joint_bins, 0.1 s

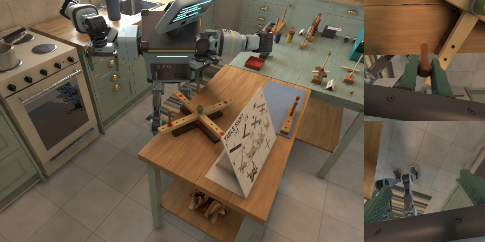R joints 26 127 31 116 132 -90 39, 386 -332 1066, 0 0 -100, 0 -100 0, 110. L joints 151 40 -90 130 -63 90 -49, 350 137 974, 1 0 -100, 66 -75 0, 20. Torso joints 309. Base. Camera 1442 -34 1661, -74 6 -67, 6 100 3

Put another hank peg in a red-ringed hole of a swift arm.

128 128 128 128 128 128 128 255 127 113 130 122 128 125 127 43 129 128 128 128
